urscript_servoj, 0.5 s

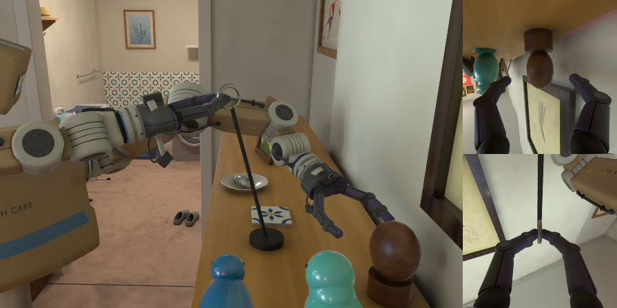R joints 117 -15 -97 61 7 -8 28, 441 294 1669, 32 93 19, -94 33 0, 0, tips 0 -8 145, 0 7 146. L joints 123 9 125 64 65 -25 91, 665 425 1465, 91 -26 -32, 28 96 0, 100, tips 0 59 146, 0 -58 147. Torso joints 765. Camera 980 -194 1797, -69 66 -30, 69 72 1
servoj([2.0379, -0.2561, -1.6911, 1.0630, 0.1274, -0.1392, 0.4940]) # right
rq_move(255) # right
set_thumb([0.000, -0.008, 0.145]) # right
set_index([0.000, 0.007, 0.146]) # right
servoj([2.1535, 0.1514, 2.1859, 1.1164, 1.1419, -0.4290, 1.5964]) # left
rq_move(52) # left
set_thumb([0.000, 0.059, 0.146]) # left
set_index([0.000, -0.058, 0.147]) # left
set_torso([0.765])

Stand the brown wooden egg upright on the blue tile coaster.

servoj([2.0364, -0.2584, -1.6917, 1.0592, 0.1281, -0.1376, 0.4936]) # right
set_thumb([0.000, 0.001, 0.141]) # right
set_index([0.000, -0.005, 0.141]) # right
servoj([2.0466, 0.1616, 2.1977, 0.8863, 1.0246, -0.4163, 1.7880]) # left
rq_move(76) # left
set_thumb([0.000, 0.054, 0.146]) # left
set_index([0.000, -0.052, 0.147]) # left
